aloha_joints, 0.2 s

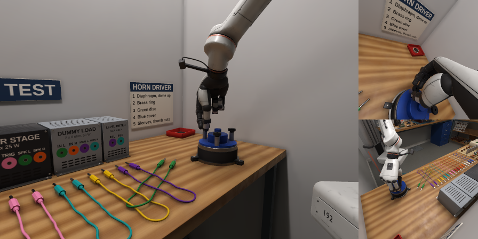R joints 52 7 121 -55 32 63, 356 -468 915, -1 0 -100, 8 -100 0, 17, tips 22 47 176, 34 85 177, 9 85 177, -14 58 85, -30 58 76. Torso joints 465. Base. Camera 422 260 1038, 4 -99 -14, -100 -4 0
[0.902, 0.125, 2.116, -0.957, 0.562, 1.098, 0.12, 0.022, 0.047, 0.176, 0.034, 0.085, 0.177, 0.009, 0.085, 0.177, -0.014, 0.058, 0.085, -0.030, 0.058, 0.076, 0.465, 0.000, 0.000, 0.000]

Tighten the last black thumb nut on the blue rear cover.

[0.828, 0.186, 2.037, -1.073, 0.839, 1.353, 0.02, 0.023, 0.061, 0.172, 0.033, 0.079, 0.176, 0.009, 0.080, 0.175, -0.015, 0.059, 0.081, -0.030, 0.059, 0.073, 0.465, 0.000, 0.000, 0.000]
